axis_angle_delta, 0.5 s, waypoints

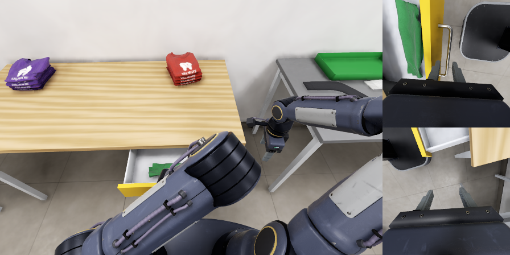R 407 -298 942, 0 -1 -100, 99 -17 0, 66. L 300 57 787, 16 0 -99, -99 1 -16, 29. Base. Head -2 52. Camera 48 -4 1556, 61 -2 -79, -4 -100 0

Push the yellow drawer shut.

right position: 0.0 0.0 0.0
left position: 0.5 0.1 -6.0; rotation: -0.11 -0.99 0.02 3.4
base: 0.0 0.0 0.0
